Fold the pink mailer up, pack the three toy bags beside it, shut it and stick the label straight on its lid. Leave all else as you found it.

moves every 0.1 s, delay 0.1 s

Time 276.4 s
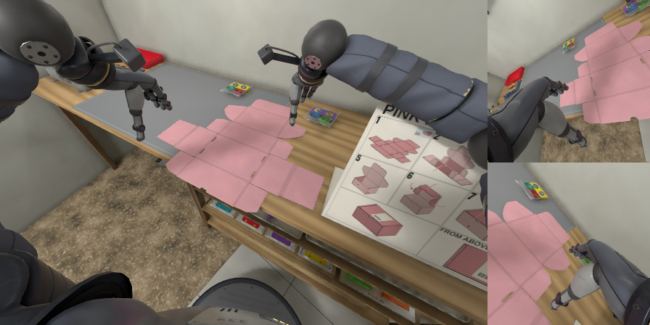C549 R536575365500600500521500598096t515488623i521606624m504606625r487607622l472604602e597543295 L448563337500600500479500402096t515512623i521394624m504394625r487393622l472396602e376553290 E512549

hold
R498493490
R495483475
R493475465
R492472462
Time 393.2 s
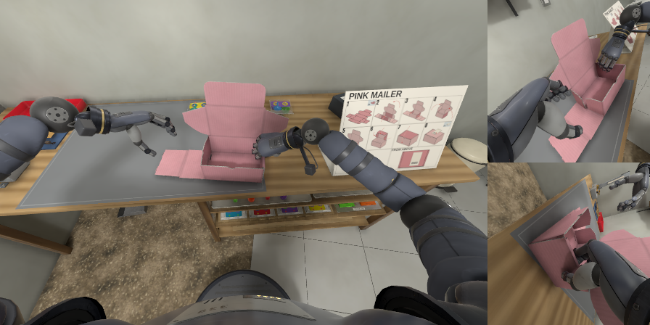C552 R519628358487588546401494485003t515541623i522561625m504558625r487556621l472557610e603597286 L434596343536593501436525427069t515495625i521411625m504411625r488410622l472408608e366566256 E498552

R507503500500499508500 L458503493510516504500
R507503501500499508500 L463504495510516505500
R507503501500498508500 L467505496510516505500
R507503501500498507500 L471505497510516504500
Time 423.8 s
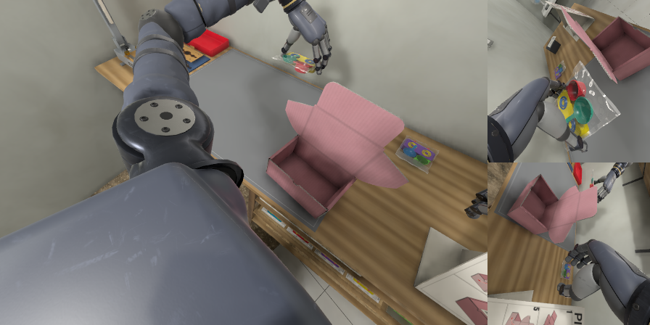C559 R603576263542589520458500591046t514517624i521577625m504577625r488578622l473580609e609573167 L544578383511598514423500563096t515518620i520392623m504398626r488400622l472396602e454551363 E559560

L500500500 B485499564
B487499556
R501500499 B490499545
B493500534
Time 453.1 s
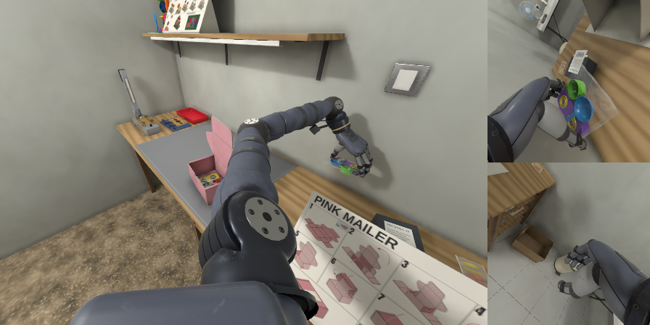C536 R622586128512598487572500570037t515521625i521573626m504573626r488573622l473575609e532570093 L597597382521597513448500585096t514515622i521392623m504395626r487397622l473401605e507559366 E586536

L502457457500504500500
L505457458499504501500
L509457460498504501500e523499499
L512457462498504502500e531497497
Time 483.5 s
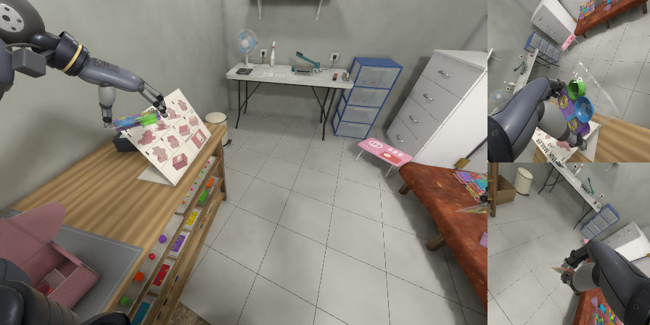C541 R639584309500599510506490599003t515537624i524555626m506555625r490543555l478542551e637558202 L436551350492598516413500451096t515516622i521392623m504396626r487397622l473401605e375552288 E516541

B500500522
R499499500 B500500530
R498499500 L498500499 B500500537
B500500544
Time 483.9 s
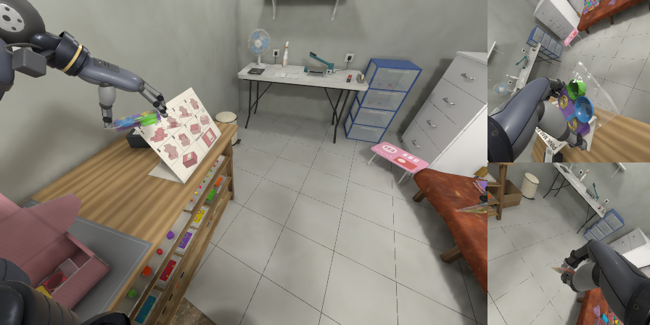C541 R639584309500599510506490599003t515537624i524555626m506555625r490543555l478542551e636558201 L436551350492598516413500451096t515516622i521392623m504396626r487397622l473401605e376552290 E516541

B500500550
R500500501 B500500556
L499499499 B500500561
R499500500 B500500567
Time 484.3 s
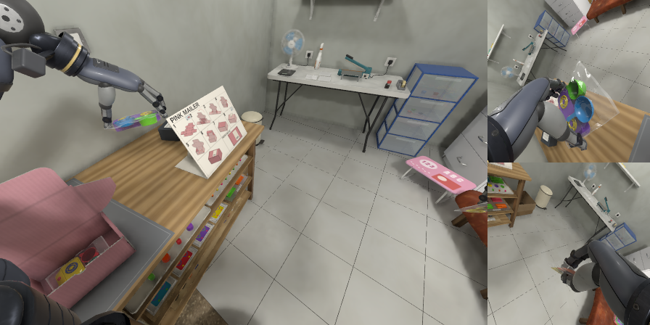C541 R639584309500599510506490599003t515537624i524555626m506555625r490543555l478542551e636559200 L436551350492598516413500451096t515516622i521392623m504396626r487397622l473401605e376552291 E516541

B500500572
L499500500500499500500 B500500576
B500500578
B500500581
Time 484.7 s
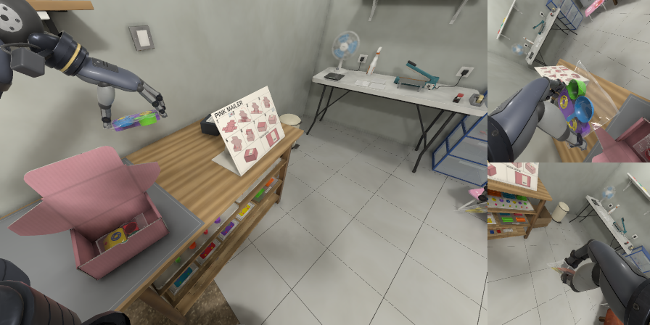C541 R639584309500599510506490599003t515537624i524555626m506555625r490543555l478542551e637559203 L435551349492598515413500450096t515516622i521392623m504396626r487397622l473401605e375552288 E516541

L500500499 B500500583
B500500585
B500500586
B500500586
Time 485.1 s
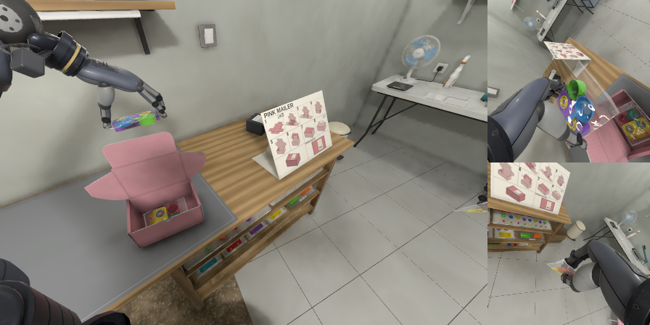C541 R639584309500599510506490599003t515537624i524555626m506555625r490543555l478542551e636559198 L435551349492598515413500450096t515516622i521392623m504396626r487397622l473401605e377552292 E516541

B500500585
R500500501 B500500583
B500500581
R500500500 B500500578
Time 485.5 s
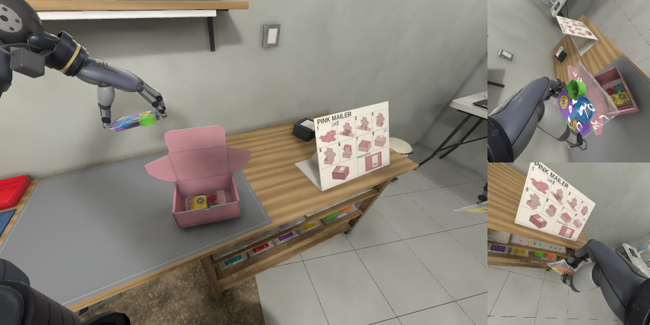C541 R639584309500599510506490599003t515537624i524555626m506555625r490543555l478542551e637560204 L435551349492598515413500450096t515516622i521392623m504396626r487397622l473401605e375552288 E516541

B500500574
B500500570
B500500566
R500500499 B500500561
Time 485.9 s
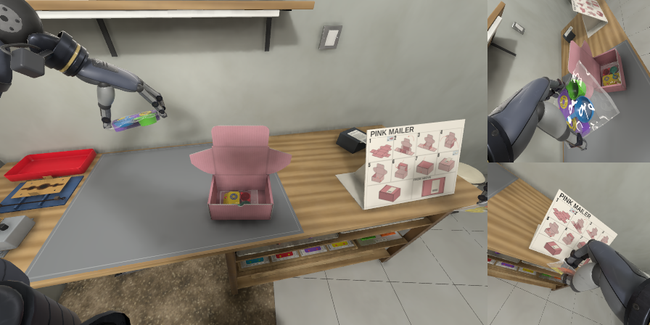C541 R639584309500599510506490599003t515537624i524555626m506555625r490543555l478542551e637560203 L435551349492598515413500450096t515516622i521392623m504396626r487397622l473401605e375552288 E516541

B500500554
L501500500 B500500547
R501499499 B500500541
B500500535
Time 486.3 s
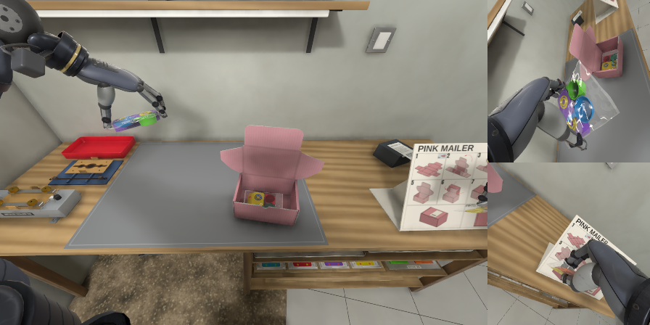C541 R639584309500599510506490599003t515537624i524555626m506555625r490543555l478542551e637559203 L435551349492598515413500450096t515516622i521392623m504396626r487397622l473401605e375552288 E516541

B500500527
B500500519
R501500499 L501499500500501500500 B500500512
L502499500
